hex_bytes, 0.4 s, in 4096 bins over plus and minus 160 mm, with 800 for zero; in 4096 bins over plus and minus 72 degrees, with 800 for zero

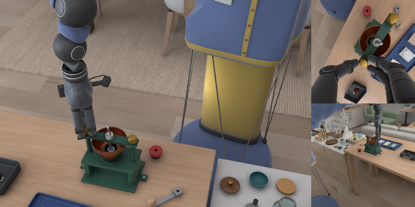R -199 739 730, 0 100 1, 24 0 -97, 23, tips 0 -23 176, 15 22 178, -15 23 178. Camera 925, 0 67 74, 100 0 0

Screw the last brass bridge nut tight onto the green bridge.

7E18048057FB7FD389D5B80080080080080080080080D801
